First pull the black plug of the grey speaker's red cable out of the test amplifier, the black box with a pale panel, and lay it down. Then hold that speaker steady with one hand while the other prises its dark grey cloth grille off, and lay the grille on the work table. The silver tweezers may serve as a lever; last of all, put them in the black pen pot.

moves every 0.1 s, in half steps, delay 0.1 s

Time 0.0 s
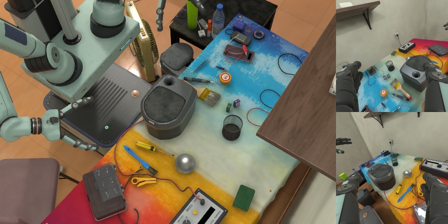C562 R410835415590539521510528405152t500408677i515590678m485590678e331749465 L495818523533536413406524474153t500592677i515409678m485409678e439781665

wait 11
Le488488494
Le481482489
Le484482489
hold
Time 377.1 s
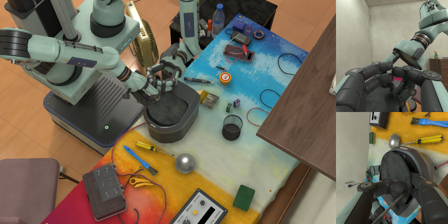C562 R470865454564572474433569527006t500514649i515543687m485543680e364755447 L468849465447476419416501555000t500511659i515493660m485493660e493786558

hold
Rt500499502
hold
Rt500498501
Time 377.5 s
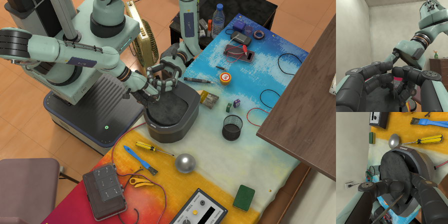C562 R470865454564572474433569527008t500512651i515542687m485543680e364755447 L468849465447476419416500555000t500511659i515493660m485493660e493786558

Rt500498499
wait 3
Rt500500501
hold
Rt500500502
hold
Rt500499502
Rt500499502
hold
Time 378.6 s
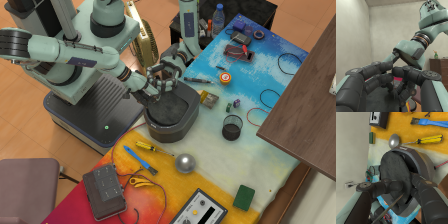C562 R470865454564572474433569527009t500511653i515542687m485543680e364755447 L468849465447476419416501555000t500511659i515493660m485493660e493786558

Rt500501498
Rt500498500
Rt500498500
Rt500499500
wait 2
Rt500501499
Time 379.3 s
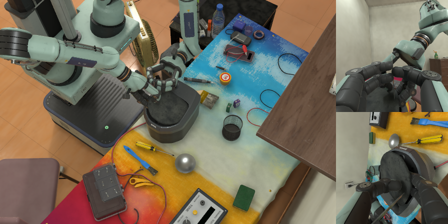C562 R470865454564572474433569527009t500511652i515542687m485543680e364755447 L468849465447476419416501555000t500511659i515493660m485493660e493786558

Rt500501498
Rt500501499
Ri500503499m500493499
Rt500500501i500495499m500495500
Rm500495500
Rt500499499i500496500
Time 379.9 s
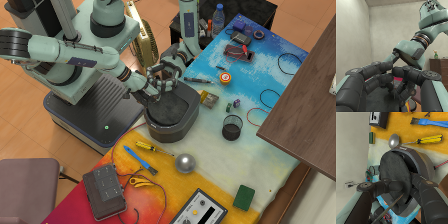C562 R470865454564572474433569527007t500511653i515541686m485540680e364755447 L468849465447476419416501555000t500511659i515493660m485493660e493786558

Rt500499500i500499500
hold
Rt500500499
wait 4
Rt500501501
hold
Rt500500502
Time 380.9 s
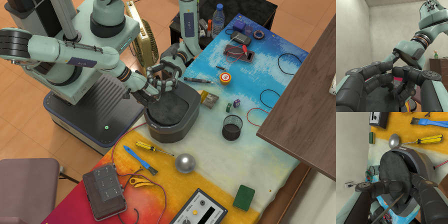C562 R470865454564572474433569527006t500511652i515541686m485540680e364755447 L468849465447476419416501555000t500511659i515493660m485493660e493786558

Rt500500501
Rt500500499
Rt500499499i500498499
L500500500
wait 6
